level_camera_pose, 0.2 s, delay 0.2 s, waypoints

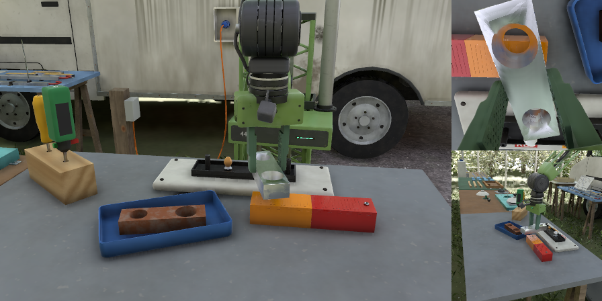R 72 285 659, 1 100 0, -99 1 -12, 43. Base. Camera 383, 0 35 94, 100 1 0
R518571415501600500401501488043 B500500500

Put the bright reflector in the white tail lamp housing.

R516571424501600500409501457033
